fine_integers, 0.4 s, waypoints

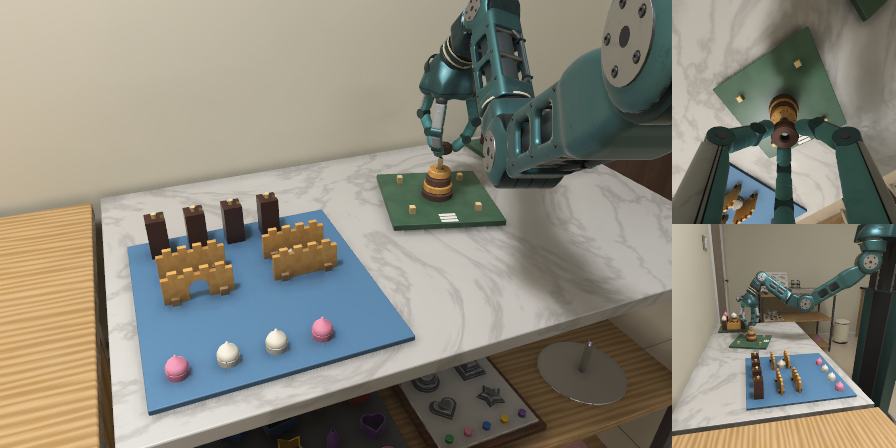R 565 -307 118, 0 0 -100, -100 2 0, 28, tips 0 -22 152, 20 12 152, -19 11 152. Base. Camera -66 398 514, 69 -51 -52, -60 -80 0
56545,-30740,11752,-21981,22430,68,2795,0,-2192,15221,2039,1177,15195,-1850,1068,15234,0,0,0

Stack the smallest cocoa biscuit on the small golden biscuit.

56454,-30523,11227,-21991,22422,59,1309,0,-1380,14881,929,529,14682,-722,410,14697,0,0,-2
